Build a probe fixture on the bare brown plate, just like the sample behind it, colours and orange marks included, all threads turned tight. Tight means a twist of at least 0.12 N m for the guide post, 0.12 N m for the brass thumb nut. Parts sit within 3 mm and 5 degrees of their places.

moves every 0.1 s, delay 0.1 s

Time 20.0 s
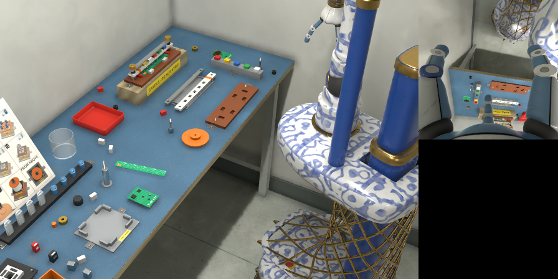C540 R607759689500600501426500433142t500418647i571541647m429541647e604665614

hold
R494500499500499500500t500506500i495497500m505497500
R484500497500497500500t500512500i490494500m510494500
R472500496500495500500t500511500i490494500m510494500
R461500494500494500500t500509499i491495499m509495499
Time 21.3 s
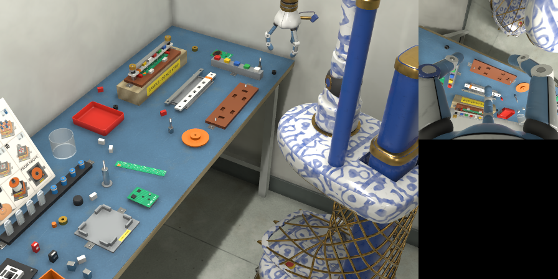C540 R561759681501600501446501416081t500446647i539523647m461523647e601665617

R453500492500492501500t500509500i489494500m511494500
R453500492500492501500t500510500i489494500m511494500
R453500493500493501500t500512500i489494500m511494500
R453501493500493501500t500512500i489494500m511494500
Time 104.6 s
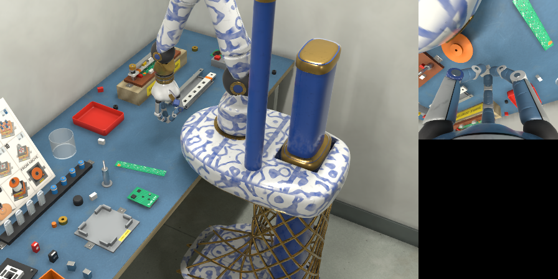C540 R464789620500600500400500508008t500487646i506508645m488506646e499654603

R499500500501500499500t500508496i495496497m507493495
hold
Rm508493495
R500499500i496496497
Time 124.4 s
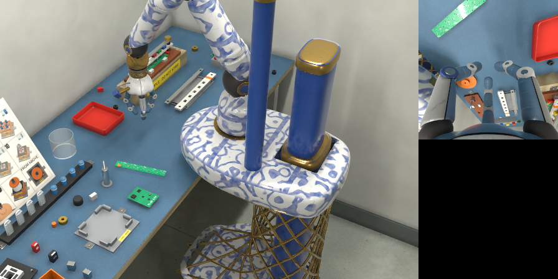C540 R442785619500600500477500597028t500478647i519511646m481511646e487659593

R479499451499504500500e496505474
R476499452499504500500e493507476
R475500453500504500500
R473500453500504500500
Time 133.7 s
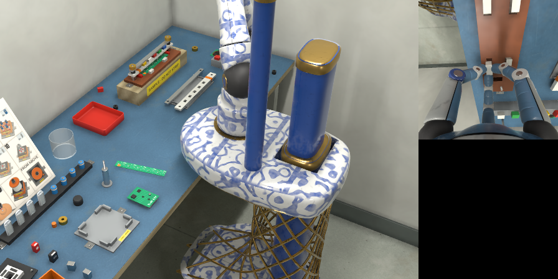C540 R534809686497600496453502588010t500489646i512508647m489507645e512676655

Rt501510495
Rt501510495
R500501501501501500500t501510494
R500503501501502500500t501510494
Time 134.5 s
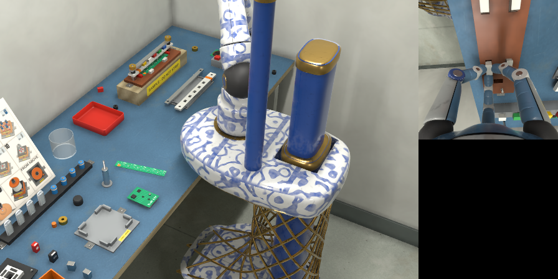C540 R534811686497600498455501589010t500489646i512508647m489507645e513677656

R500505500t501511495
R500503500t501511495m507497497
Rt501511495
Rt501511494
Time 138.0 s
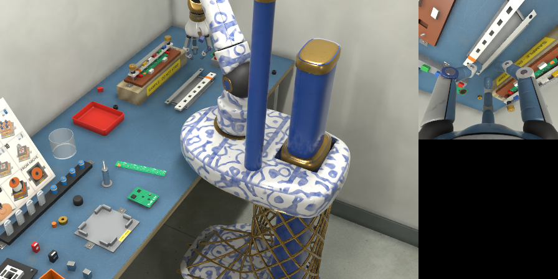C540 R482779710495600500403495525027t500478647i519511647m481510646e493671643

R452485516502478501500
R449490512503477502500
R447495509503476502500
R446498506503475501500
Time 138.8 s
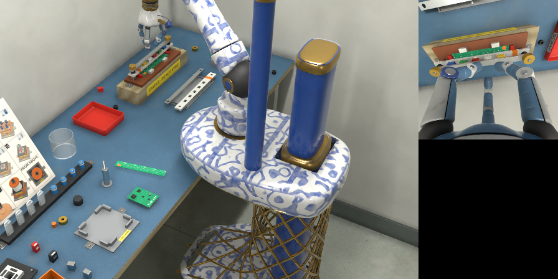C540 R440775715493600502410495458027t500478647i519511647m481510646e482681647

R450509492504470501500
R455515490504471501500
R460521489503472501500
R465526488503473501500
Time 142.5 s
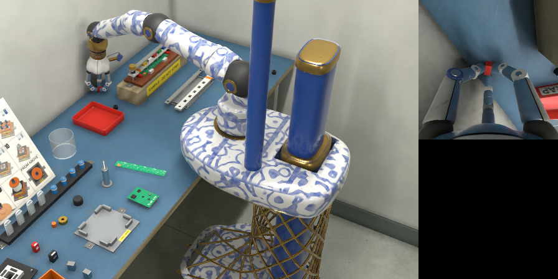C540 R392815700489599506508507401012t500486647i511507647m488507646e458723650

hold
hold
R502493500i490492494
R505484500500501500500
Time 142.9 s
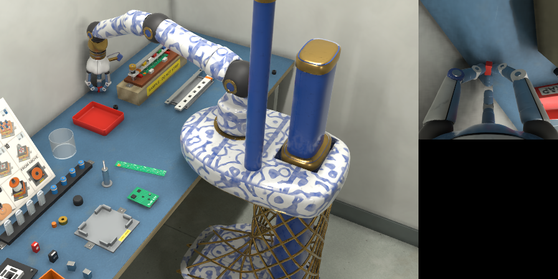C540 R392814700489599506508507401010t500487647i511507647m489507646e459722650

R514472499500503500500
R523462499499504500500
R529456498499505499500
R531455499499506499500t500510495i488490492m509493494e518452490
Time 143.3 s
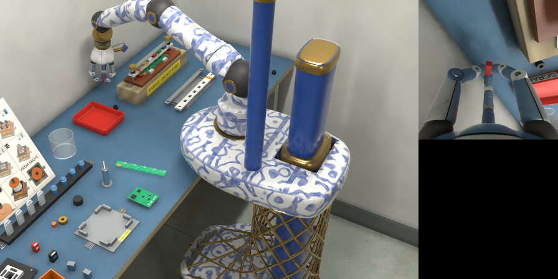C540 R401799700489599506502506400010t500487647i511507647m489507646e464703649

R531455499499506499500t500511495i487489492m511493494
R532454498499506499500t500512494i486489491m511492493
R533455499499506499500m511493494
R535456499499507499500m510493494
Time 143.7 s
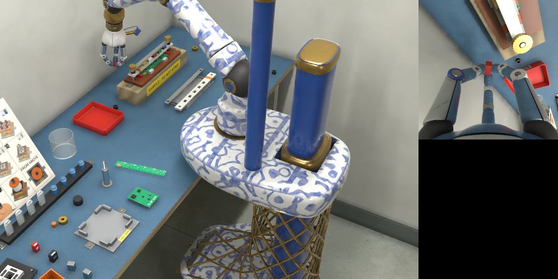C540 R414780700490599507493506400010t500487647i511507647m490506645e474685644

R538462499498507498500
R543468498498508498500
R549480498499509498500
R553490498499510499500
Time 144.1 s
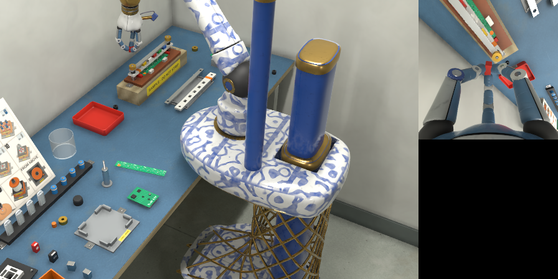C540 R432767699492599507481505402010t500487647i511507647m490506645e485672638

R555497498498511499500
R555499499498511499500
R555500498499511498500
R555500498499511498500
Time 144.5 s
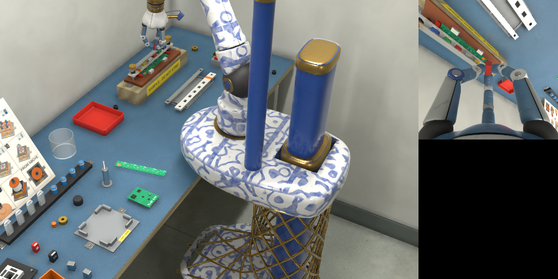C540 R455767699493600506466504406010t500487647i511507647m490506645e496664634

R556499498499511498500
R556499498499510499500
R555500498499510499500i487488491
R554501498499511499500
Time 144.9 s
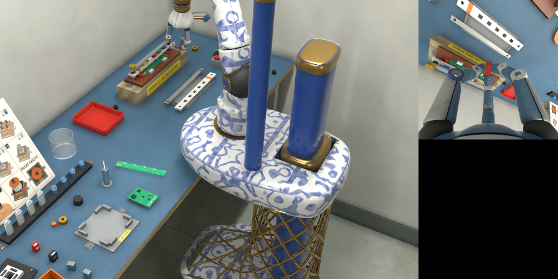C540 R479766699495600506452503412010t500487647i511507647m490506645e505660630

R553502498499511498500t500511494i488489492m508493495
R552505498500510498500t500512494i487489491m509492494e510497496
R548514498500509499500t500511494i488489492m508493495
R542522498499508499500t500510495i490490493m506495496
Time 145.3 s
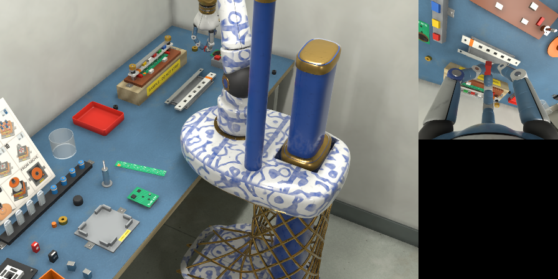C540 R501770698497600507439503421010t500487647i511506647m490506645e511658629

R535529499499507499500t500509496i491491494m505496497
R531534500500506499500t500510495i490490493m506495496
R528537499501506499500t500512494i488489492m508494495
R526537499501505499500t500513493i487489491m509493494
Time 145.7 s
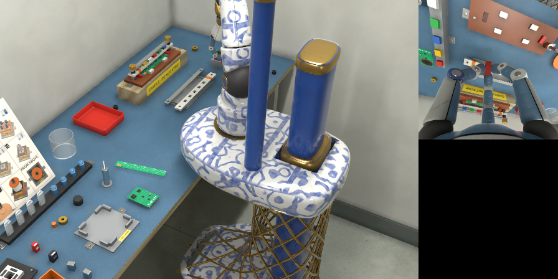C540 R515783698498600506432503427010t500486647i511506647m490506645e513662638

R526537499500505499500t500513494m509493495
R526536499500505500500
R526537499501505500500i487488491
R525535499501505499500
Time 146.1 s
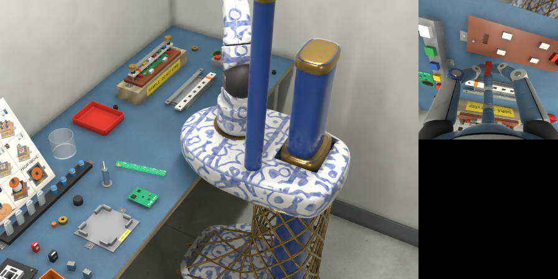C540 R526799698499600506427504432010t500486647i511506647m490506646e518670649

R520529499500505499500
R515521499
R508511499501501500500
R503503500501501500500t500509495i491491494m504496497
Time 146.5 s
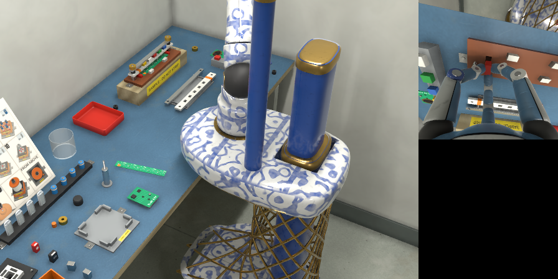C540 R533809698500600506424504435010t500486647i511506647m490506646e523675656

Rm504496498
hold
Rt501511495
R500501500500501500500
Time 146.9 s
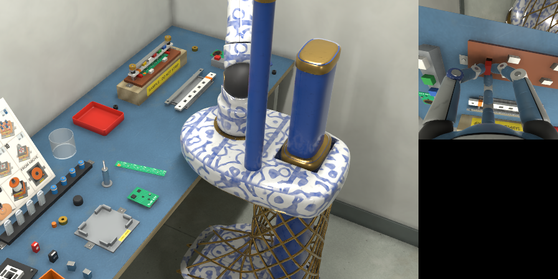C540 R533809698500600507424504436010t500486647i511506647m489506646e523675656

R500503500500502500500
R500505501500502499500
R500506501500502499500i490490494m505495497
R500506501
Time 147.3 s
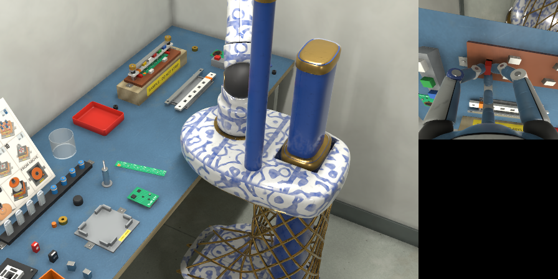C540 R533811698501600506422505438010t500486647i511506647m489506646e522677657

R500505500t501512494i490490493m506494496
R500504499i489490493
R500504499t501512494i488489492m507494496
Rt501512494i487488491m508493495
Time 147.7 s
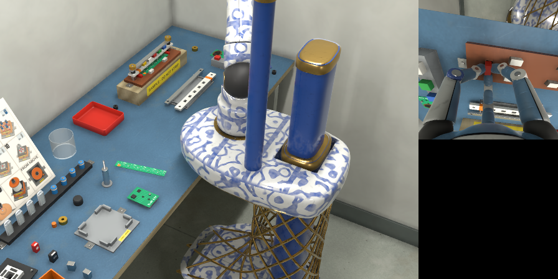C540 R533812698501600507422505438009t500487646i511507647m490506646e522678658

R500503500t501512494
Rt501512494
Rt501512494
hold
R500501500
R500499500
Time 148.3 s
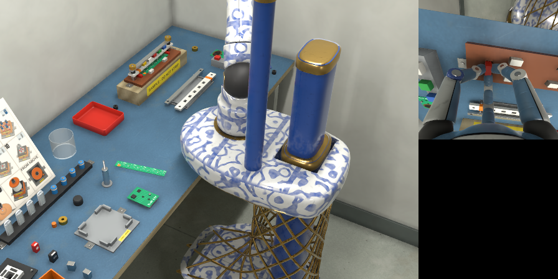C540 R533812698501600507422505438009t500487646i511507647m490506646e522678658

R500497500499501501500
R500495500498502501500
R500495500497503500500
R500498501496504500500
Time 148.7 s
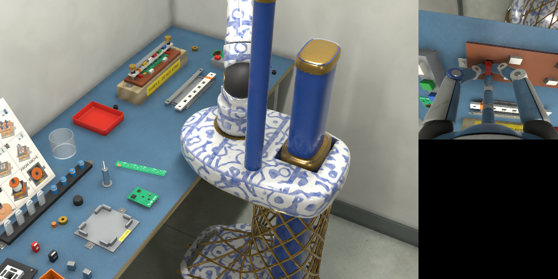C540 R533811698501600505420503440009t500487646i511506647m490506646e522677657

R499500501497503500500
R500502501497502500500
R500504500
R500505500
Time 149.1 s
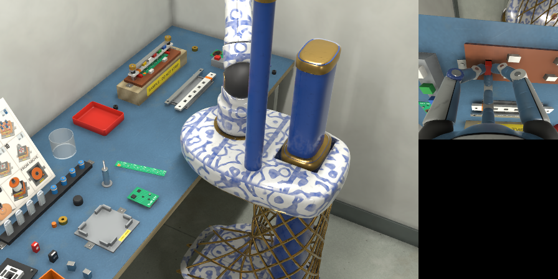C540 R533812698501600500418501443009t500487646i511506647m490506646e520679659

R500504500500501500500
R500503500
hold
hold
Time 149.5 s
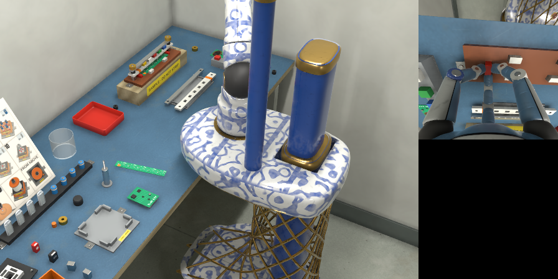C540 R533813698501600500417501444009t500487646i511506647m490506646e520680660

R500500500i487487491m507493496
hold
Rt501509496i490491493m505495497
Rt500503499i496497498m502498499
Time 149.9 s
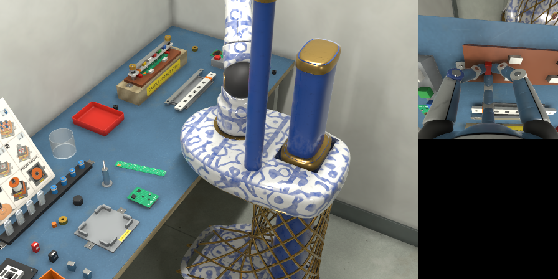C540 R533813698501600500417501444010t500487646i511506647m490506646e520680660

Rt500499500i501500500m499500500
Ri501501500m499501500
Rt500499500i501501500m498501500
Rt500498499i502501499m498501499
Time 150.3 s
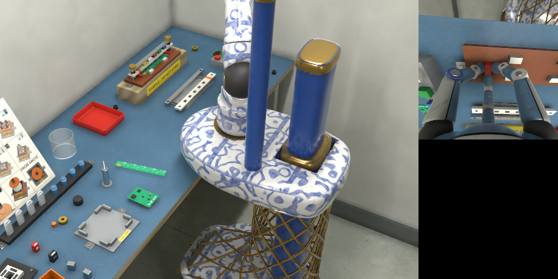C540 R533813698501600500417501444013t500485647i513508648m488507646e520680660

Rt500494499i506503499m495503500
Rt500493499i507503499m494503500
Rt500496500i505502500m495503501
Ri502501500
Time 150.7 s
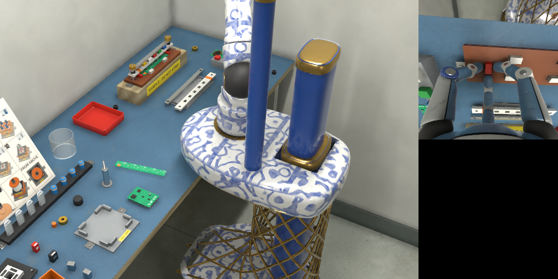C540 R533813698501600500417501444026t500478646i519510646m483510646e520680660

Rt500500501
hold
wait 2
R500492500
R500484500
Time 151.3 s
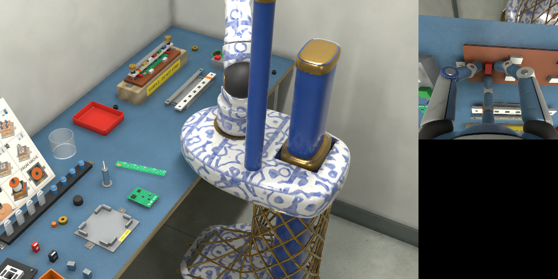C540 R533812698501600500417501444027t500478647i519511646m482510646e520679659

R500481500
R499482500
R500489500
hold
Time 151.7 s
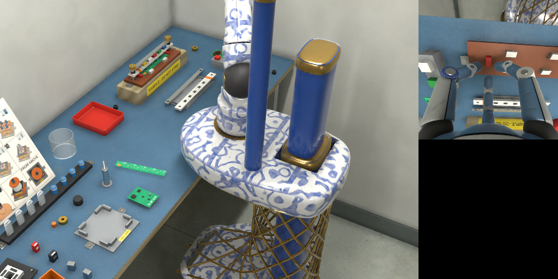C540 R533805698501600500417501444027t500478647i519511646m482510646e519675655

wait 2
Rm499501500
Rt500492503i507504503m492505503
Rt500473506i524514506m475514506
Rt500452503i541524503m458524503
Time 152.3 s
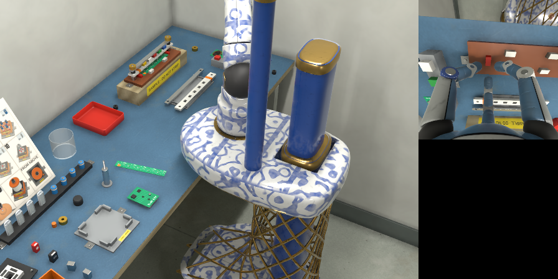C540 R533805698501600500417501444035t500474649i522512648m478513648e519675655

Rt500452497i544526497m456525497
Rt500467494i532519494m468518494
Rt500482495i517510495
hold
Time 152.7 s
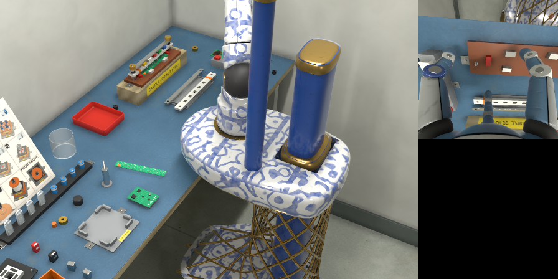C540 R533805698501600500417501444139t500423648i567539648m433539648e519675655

Rt500496499
hold
Rt500501500
R496498498500502500500t500508500i495497500m505497500
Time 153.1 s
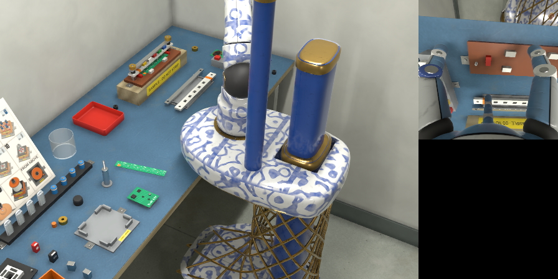C540 R533805698501600500417501444142t500417646i571541647m429541647e519675655

R490494493500507500500t500513500i490494500m510495500
R481492486500514500500t500512500m510494500
R471493479500522500500t500509500i491495499m510495500
R465496475500526500500t500506500i491495500m510495500
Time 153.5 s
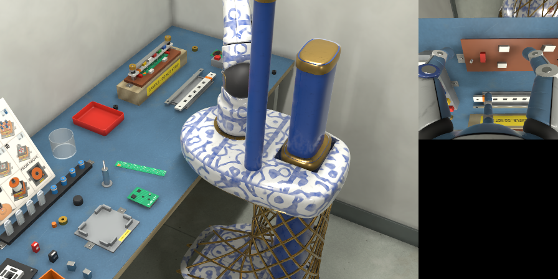C540 R527803694501600500410501456125t500430647i561535647m439535647e513671650

R463498473500526500500t500505500i491495500m510494500
R464499473500525500500t500505500i490494500m510494500e471493483
R464500474499525500500t500506500i490494500m510494500
R464500475499524500500t500507500i490494500m510494500
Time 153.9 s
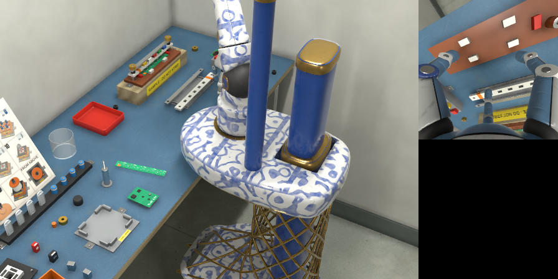C540 R512802683501600501400501493103t500437647i550529647m451528647e501668643

R464500475500523501500t500508500i490494500m510494500
R463500475500522501500t500509500i490494497m510494496
R462500477499521500500t500509500i490494492m510494491
R461500478499521500500t500509500i490494489m510494488
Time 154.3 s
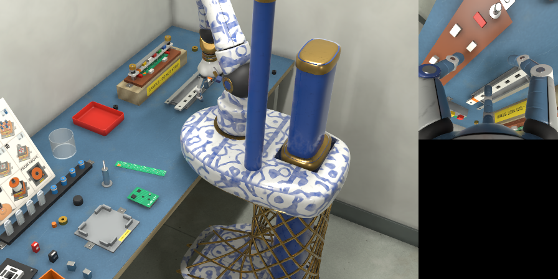C540 R496802672500600501404500527077t500447647i538522645m463521645e491667634

R461500478500520500500t500509498i490494488m509495489
R461499478500520500500t500511493i496498494m504498494
R462499477500519501500t500512489i497498496m503499497e476502473
R463500475500518501500t500512488e479502472
